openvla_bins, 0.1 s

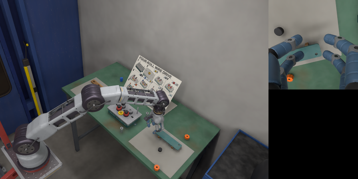R 125 242 1357, -10 75 66, -51 -61 61, 39, tips 18 -27 147, 18 28 146, -18 27 147, -18 -28 146. Base. Camera 1156, 9 -75 -65

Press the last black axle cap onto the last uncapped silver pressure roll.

139 144 123 128 128 128 79 128 128 128 128 128 128 128 128 128 128 128 128 128 128 128
